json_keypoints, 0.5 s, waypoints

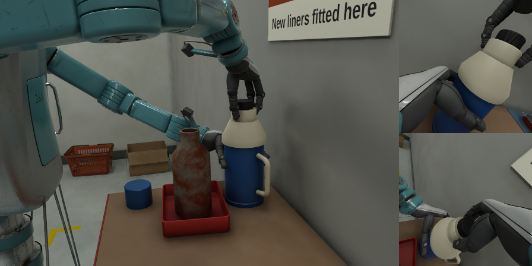R 589 -136 225, 0 -1 -100, 85 53 0, 49, tips 14 15 124, 22 79 125, 4 78 125. L 592 -135 100, 9 -94 -34, -100 -10 0, 94, tips 16 11 123, 22 -102 125, 4 -95 126. Base. Camera 299 -812 379, 25 93 -27, 96 -27 -4
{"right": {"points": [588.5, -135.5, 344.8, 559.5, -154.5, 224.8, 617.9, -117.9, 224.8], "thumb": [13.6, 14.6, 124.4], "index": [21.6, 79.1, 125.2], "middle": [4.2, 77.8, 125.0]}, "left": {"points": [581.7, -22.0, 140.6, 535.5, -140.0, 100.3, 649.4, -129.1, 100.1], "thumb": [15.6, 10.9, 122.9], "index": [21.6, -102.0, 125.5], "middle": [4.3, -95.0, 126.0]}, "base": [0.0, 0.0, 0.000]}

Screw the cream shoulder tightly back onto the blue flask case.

{"right": {"points": [589.6, -135.5, 343.1, 564.8, -124.5, 223.1, 614.3, -146.4, 223.1], "thumb": [18.6, 55.3, 111.4], "index": [20.2, 50.4, 118.2], "middle": [4.7, 63.0, 121.0]}, "left": {"points": [580.6, -22.0, 139.1, 543.3, -139.7, 98.7, 642.3, -128.9, 98.5], "thumb": [15.6, -27.1, 124.9], "index": [19.8, -76.0, 128.4], "middle": [5.3, -79.0, 125.0]}, "base": [-0.1, 0.3, 0.000]}
